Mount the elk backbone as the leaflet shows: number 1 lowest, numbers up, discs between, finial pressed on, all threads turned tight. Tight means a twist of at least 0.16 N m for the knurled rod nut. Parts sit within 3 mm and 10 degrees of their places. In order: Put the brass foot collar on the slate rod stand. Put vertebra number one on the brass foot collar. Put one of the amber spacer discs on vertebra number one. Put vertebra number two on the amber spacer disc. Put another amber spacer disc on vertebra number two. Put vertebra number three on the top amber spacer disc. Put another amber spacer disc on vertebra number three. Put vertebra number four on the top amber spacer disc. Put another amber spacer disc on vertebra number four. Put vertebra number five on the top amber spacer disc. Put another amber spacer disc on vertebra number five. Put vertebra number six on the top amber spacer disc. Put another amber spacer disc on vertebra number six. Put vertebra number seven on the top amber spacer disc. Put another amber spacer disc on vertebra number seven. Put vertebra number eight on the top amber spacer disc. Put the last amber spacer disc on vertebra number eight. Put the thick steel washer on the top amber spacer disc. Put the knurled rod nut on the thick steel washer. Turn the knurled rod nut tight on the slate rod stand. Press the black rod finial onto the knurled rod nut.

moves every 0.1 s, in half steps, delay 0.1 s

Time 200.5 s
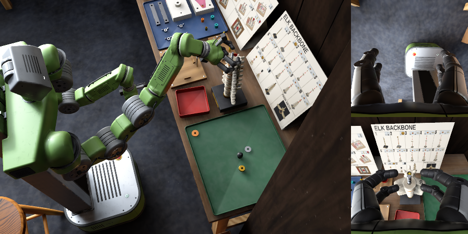C561 R536766458577560522528500404038t518473631i518527631m482530631r482470631e443782409 L422869472500600500528500404126t518574647i518426647m482426647r482574647e351832456

R446532460t500498500i500499500m500499500r500501500
R454560452t500501499i500496499m500497498r500503498
R462574448t500499500i500499500m500498500r500502500
R465578446t500500499i500498499m500497499r500503499
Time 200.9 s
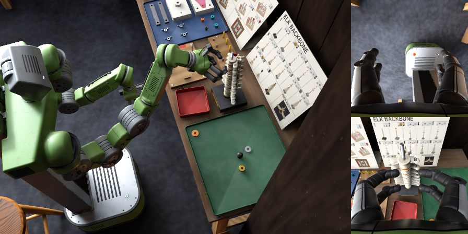C561 R526773451577560523528500404035t518474631i518525630m482527631r482473631e439794405 L422869472500600500528500404126t518574647i518426647m482426647r482574647e351832456

R465578446t500502499i500496499m500494499r500506499
R466578447t500501500i500499500m500499500r500501500
R465578448i500502501r500499501
R465578448m500502501
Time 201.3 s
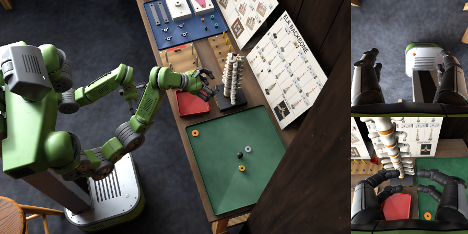C561 R517792438577560523528500404029t518476630i518521630m482523630r482478630e429817394 L422869472500600500528500404126t518574647i518426647m482426647r482574647e351832456

R466578447e460574458 Le500498500
R466578447
R466580447
R465578448
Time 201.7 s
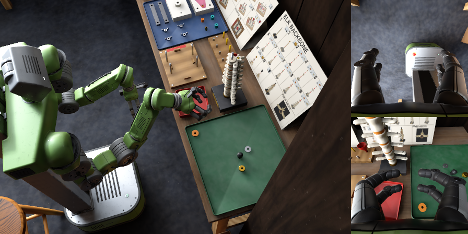C561 R510810427577560523528500404033t518475630i518524631m482524630r482476631e419833384 L422869472500600500528500404126t518574647i518426647m482426647r482574647e351832456

R467574451
R471566456500502500500
R478550466
R484532479
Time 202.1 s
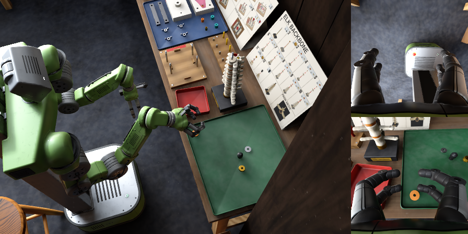C561 R504824418577560522528500404033t518475630i518524631m482524630r482475631e409841376 L422869472500600500528500404126t518574647i518426647m482426647r482574647e351832456

R492516491
hold
hold
hold
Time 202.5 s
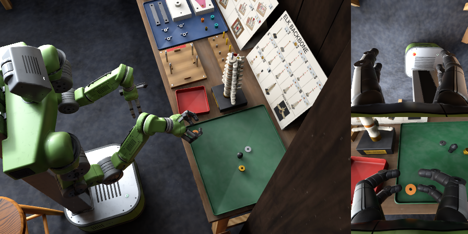C561 R502828415577560522528500404033t518475630i518524631m482524630r482475631e405844374 L422869472500600500528500404126t518574647i518426647m482426647r482574647e351832456

hold
hold
R497498500
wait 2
Rt500501500
Rt500512503i500498505m500498505r500505503
Rt500528511i500493517m500493517r500505516
Rt500545509i500488522m500489522r500508523
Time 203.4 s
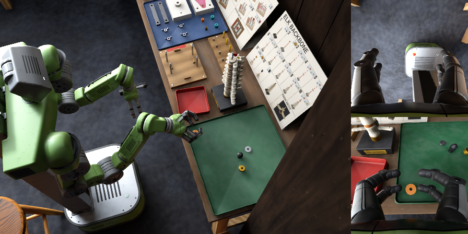C561 R502828415577560522527500404031t518478631i518524632m482524631r482476631e405844374 L422869472500600500528500404126t518574647i518426647m482426647r482574647e351832456

Rt500553497i500491519m500491519r500511520
Ri500488509m500488509r500513509
Rr500510502
Rt500517487i500487500m500494500r500505500
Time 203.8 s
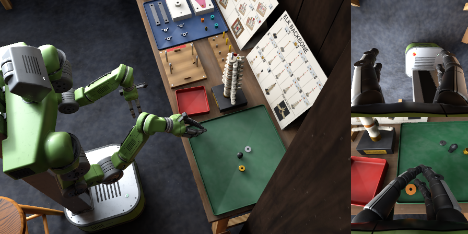C561 R502828415577560522527500404000t518522644i518530657m482517655r482483656e405844374 L422869472500600500528500404126t518574647i518426647m482426647r482574647e351832456

Rt498508493i500480496m500495496r500506497
Rt493498498i500474484m500492485r500508486
Rt486485501i500477465m500495467r500505467
Rt485481501i500483456m500504459r500496458
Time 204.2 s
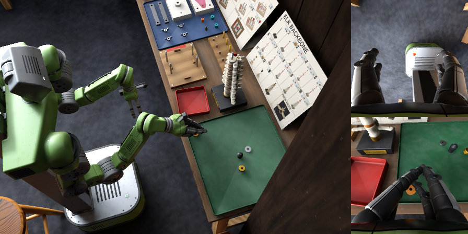C561 R502828415577560522527500404000t515520644i518527654m482506648r482494649e405844374 L422869472500600500528500404126t518574647i518426647m482426647r482574647e351832456

Rt489482502i500488463m500505466r500495465
Rt497491501i500499480m500503483r500497483
Rt497494501i500503495m500504497r500496496
Ri500501496m500502497r500498497
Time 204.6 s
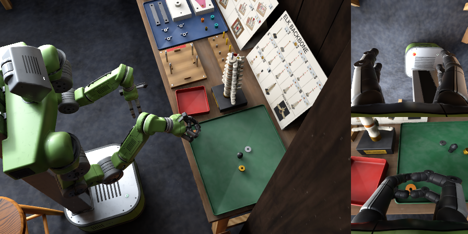C561 R502828415577560522527500404000t502502645i518511614m482509611r482491611e405844374 L422869472500600500528500404126t518574647i518426647m482426647r482574647e351832456

R497498500500500503500i500500496
R496502498498500507500
R495504497496500514500t500501500
R492506497495500518500t500501501
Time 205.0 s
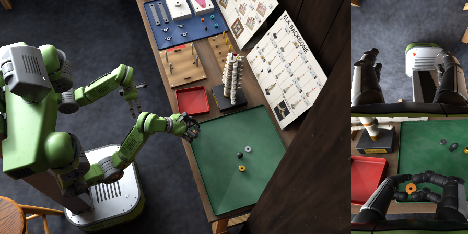C561 R502829415575562522527500404000t500499646i518512609m482511608r482489608e406843374 L422869472500600500528500404126t518574647i518426647m482426647r482574647e351832456

R492506497495500521500t500501501i500499499
R492506497495500521500
R492506497495500521500
R492508497495500521500
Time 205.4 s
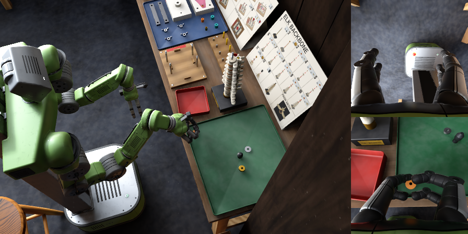C561 R500831414564575518527500404000t500500647i518511608m482511608r482489608e411836376 L422869472500600500528500404126t518574647i518426647m482426647r482574647e351832456

R492508497495500521500
R493508498495500518500
R496508498495500515500
R496514498498500510500e510498505 Le500498500
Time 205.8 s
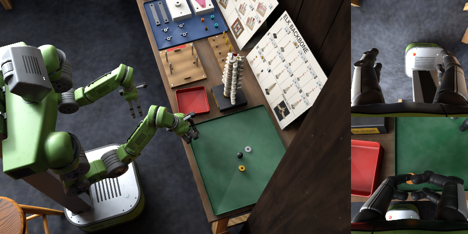C561 R498833414554583516527500404000t500500647i518511608m482511608r482489608e413832377 L422869472500600500528500404126t518574647i518426647m482426647r482574647e351832456

R495518497
R496518498
R497518500
R499512499
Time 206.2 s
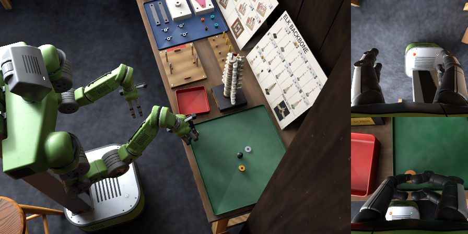C561 R497837414550585515527501404000t500500647i518511608m482511608r482489608e414833377 L422869472500600500528500404126t518574647i518426647m482426647r482574647e351832456

R500512497499500501500
R502510487
R507510478
R507512472
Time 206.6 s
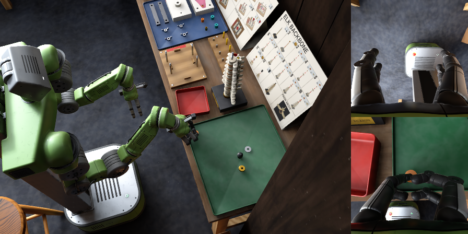C561 R497837413550585515527501404000t501500647i518511608m482511608r482489608e414833377 L422869472500600500528500404126t518574647i518426647m482426647r482574647e351832456

R507510472
R509506471
R509504474
R507490481t500504498
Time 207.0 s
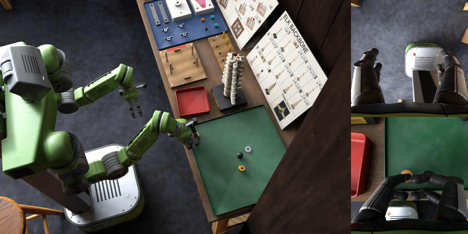C561 R499837408550585515528501404000t500497648i518511608m482511608r482489608e414833374 L422869472500600500528500404126t518574647i518426647m482426647r482574647e351832456

R505474488499500499500
R507466493502500490500t500503498
R510468493505500482500
R515466489507500475500
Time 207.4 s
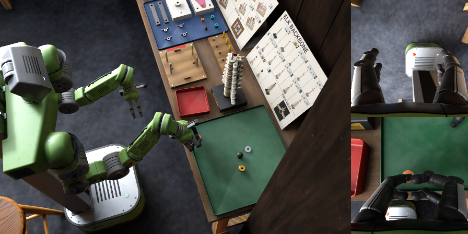C561 R501832405554583516528500404000t500501646i518511608m482511608r482489608e414832374 L422869472500600500528500404126t518574647i518426647m482426647r482574647e351832455

R521466487507500469500
R522466486509500468500t500500501
R521468487509500471500
R515476489507502478500t500499501
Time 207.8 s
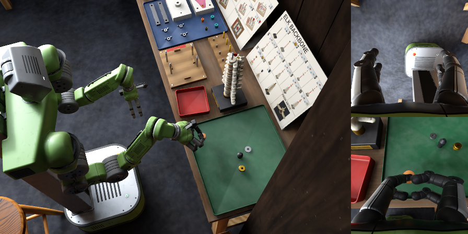C561 R506825403570568520528500404000t500502646i518511608m482511608r482489608e412838372 L422869472500600500528500404126t518574647i518426647m482426647r482574647e351832456

R509484492504500483500
R504490496
Rt500499500
hold
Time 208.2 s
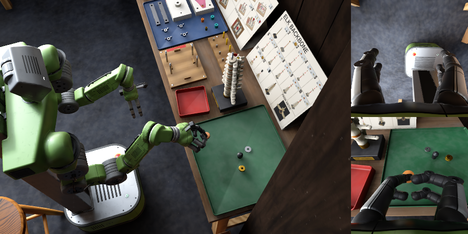C561 R509822401576561522528500404000t500501647i518511608m482511608r482489608e411840371 L422869472500600500528500404126t518574647i518426647m482426647r482574647e351832456

hold
Ri500500501m500500501r500500501
Rt502489503i500503511m500503511r500497511
Rt507468508i500520531m500520531r500480531
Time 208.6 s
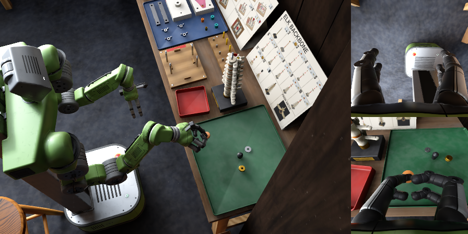C561 R509822402576561522528500404000t500498647i518511610m482512610r482488610e411840371 L422869472500600500528500404126t518574647i518426647m482426647r482574647e351832456

Rt512445505i500546538m500546538r500454538
Rt515444499i500557527m500556527r500444527
Rt512457493i500542510m500542510r500458510
Ri500520500m500520500r500480500
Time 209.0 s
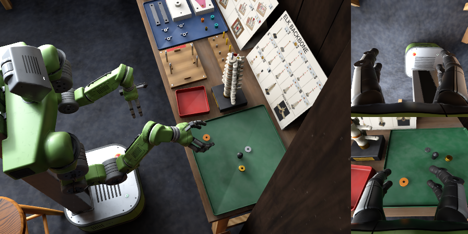C561 R509822402576561522528500404111t515437651i518565648m482564648r482435648e411840371 L422869472500600500528500404126t518574647i518426647m482426647r482574647e351832456

Rt503489496i500509498m500510498r500491498
Rt501495498
R499500501t501503499i500498499m500498499r500501499
R505506509t500510500i500491500m500490500r500509500
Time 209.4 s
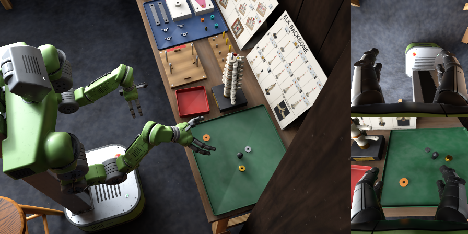C561 R509822402576561522528500404126t518427647i518573647m482573646r482428647e411840371 L422869472500600500528500404126t518574647i518426647m482426647r482574647e351832456

R512514516t500514500i500488500m500488500r500512500
R519522524t500511500i500488500m500488500r500512500
R521526529501500499500t500507500i500489500m500489500r500511500
R517520522t500504500i500488500m500488500r500511500
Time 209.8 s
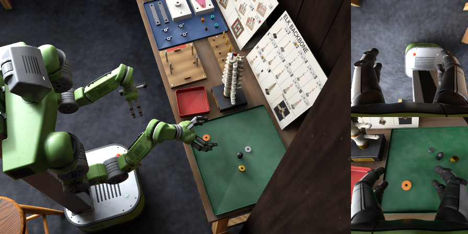C561 R512825406576561522528500404101t518441647i518559647m482559647r482441647e412841372 L422869472500600500528500404126t518574647i518426647m482426647r482574647e351832456

R511514515t500504500i500488500m500488500r500512500e508508506
R504506507t500505500i500488498m500488498r500512499e505506503
Rt500507500i500488493m500488493r500512494e501502501
Rt500508499i500488487m500488487r500512488
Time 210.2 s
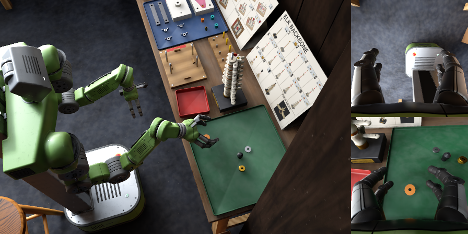C561 R515828409577560522528500404082t518447647i518545646m482545646r482455646e414842374 L422869472500600500528500404126t518574647i518426647m482426647r482574647e351832456

Rt500509498i500488486m500488486r500512485
Rt500509494i500489490m500489490r500510489
Rt500510491i500490495m500490495r500510494
Rt500510488i500497498m500497498r500503498
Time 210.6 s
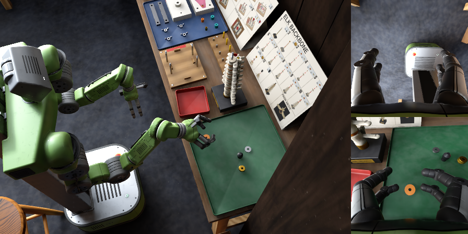C561 R515828409577560522528500404052t518460642i518528631m482528631r482471631e414842374 L422869472500600500528500404126t518574647i518426647m482426647r482574647e351832456

Rt500512489i500496500m500496500r500505500
Rt500510493i500498500m500498500
Rt500508496
Rt500497502i500497499m500497499r500503499
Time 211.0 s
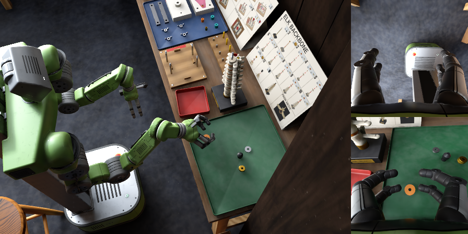C561 R515828409577560522528500404037t518472631i518525631m482525631r482475631e414842374 L422869472500600500528500404126t518574647i518426647m482426647r482574647e351832456

Rt500503500i500499500m500499500r500501500
hold
Ri500501500r500499500
hold
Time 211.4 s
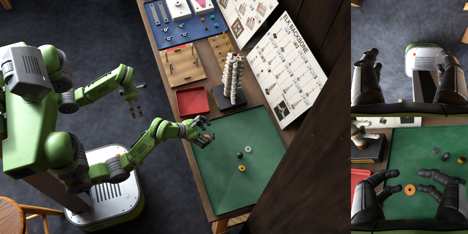C561 R515828409577560522528500404033t518475631i518524630m482524630r482476631e414842374 L422869472500600500528500404126t518574647i518426647m482426647r482574647e351832456

hold
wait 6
R497518500
R497538500
R499540499
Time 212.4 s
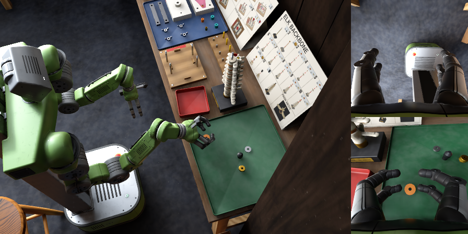C561 R514831409577560522528500404033t518476631i518525630m482524631r482475630e413843373 L422869472500600500528500404126t518574647i518426647m482426647r482574647e351832456

R499534499t500502500i500498500m500497500r500503500
R499520499t500504500i500495500m500495500r500505500
R497508500t500504500
R497502500t500504500i500495500m500495500r500505500
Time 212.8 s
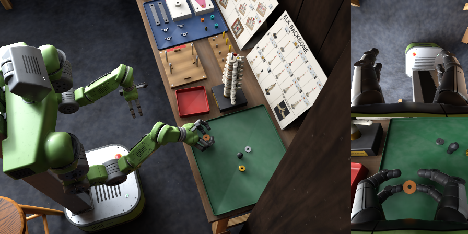C561 R514837409577560522528500404026t518479631i518521630m482520631r482479630e410846372 L422869472500600500528500404126t518574647i518426647m482426647r482574647e351832456

Rt500503500i500496500m500499500r500501500
Rr500499500
R500500500t500498499i500499500m500498499r500501499
Rt500500499i500497499m500495498r500505498
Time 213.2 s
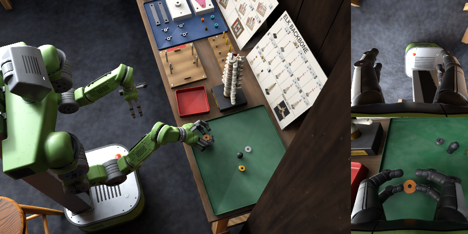C561 R514837409577560522528500404020t518481631i518518630m482520631r482479630e410846372 L422869472500600500528500404126t518574647i518426647m482426647r482574647e351832456

Rt500501498i500496498m500494497r500507498
Rt500502499
R499496499r500506498
R499482499
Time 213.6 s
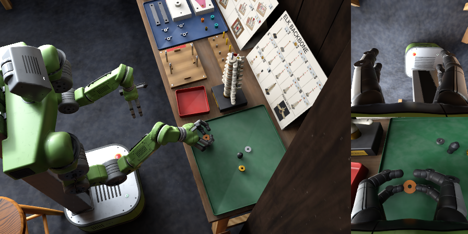C561 R514837409577560522528500404016t518482629i518514629m482520631r482480630e410846372 L422869472500600500528500404126t518574647i518426647m482426647r482574647e351832456

R500462500
R500436503m500494498
R501416507
R506406516
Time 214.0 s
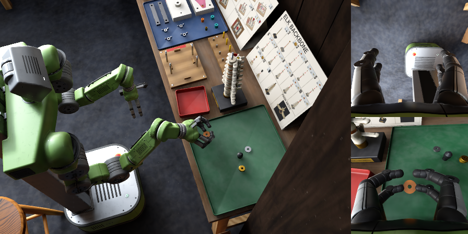C561 R515825410577560522528500404016t518482629i518514628m482520631r482480630e415840374 L422869472500600500528500404126t518574647i518426647m482426647r482574647e351832456

R511402525e555442531
R514402531e557438537
R515402532e555434537
R514402531
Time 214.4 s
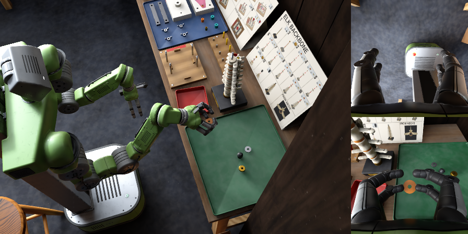C561 R518804416577560522528500404015t518482629i518514628m482520631r482480630e427826382 L422869472500600500528500404126t518574647i518426647m482426647r482574647e351832456

R514402531
R514400531
R514400531
R514402531
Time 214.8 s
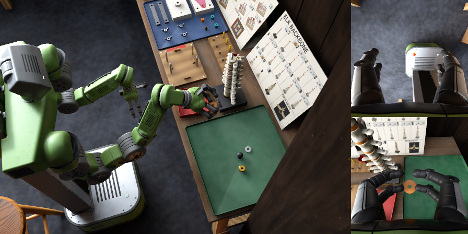C561 R522785422576561522528500404015t518482629i518514628m482520631r482480630e434813387 L422869472500600500528500404126t518574647i518426647m482426647r482574647e351832456

R513402529
R514402531
R515402532
R518406538
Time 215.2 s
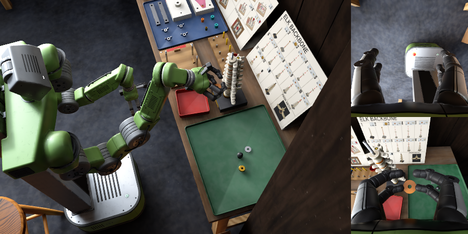C561 R526761430576561522527500404015t518482629i518514628m482520631r482480630e442787395 L422869472500600500528500404126t518574647i518426647m482426647r482574647e351832456

R523416549
R532438565
R540460577
R543482585
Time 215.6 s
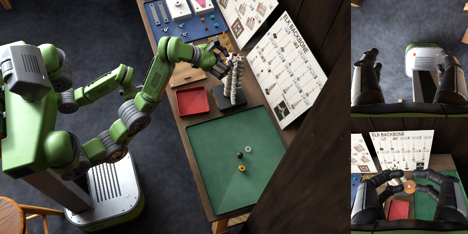C561 R532748441576561522527500404015t518482629i518514628m482520631r482480630e444772400 L422869472500600500528500404126t518574647i518426647m482426647r482574647e351832455

R541498582502500496500
R532512563
R522520542
R512526522
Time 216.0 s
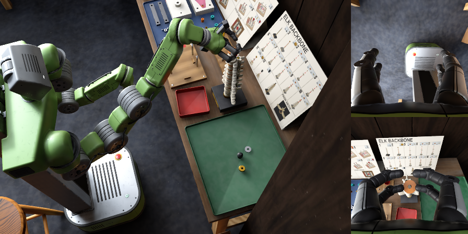C561 R540749458576561521527500404015t518482629i518514628m482520631r482480630e445760408 L422869472500600500528500404126t518574647i518426647m482426647r482574647e351832455

R504528507e507534507
R500518500e507528505
hold
hold
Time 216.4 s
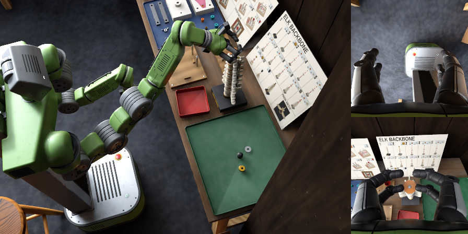C561 R541753459577560522527500404015t518482629i518514628m482520631r482480630e446765409 L422869472500600500528500404126t518574647i518426647m482426647r482574647e351832455

hold
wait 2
R499500496
hold
hold
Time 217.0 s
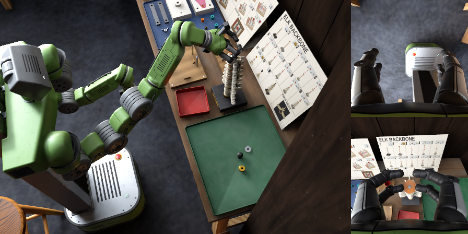C561 R541753459577560522527500404015t518482629i518514628m482520631r482480630e446765409 L422869472500600500528500404126t518574647i518426647m482426647r482574647e351832455

hold
R496500498
R496504498
R496506498
R497508497
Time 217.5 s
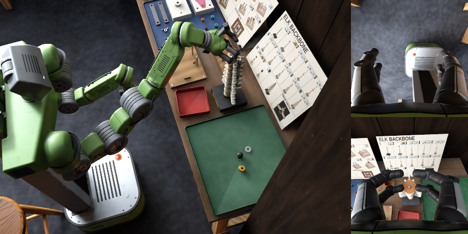C561 R541753459577560522527500404015t518482629i518514628m482520631r482480630e446766409 L422869472500600500528500404126t518574647i518426647m482426647r482574647e351832455

hold
hold
hold
R499518499
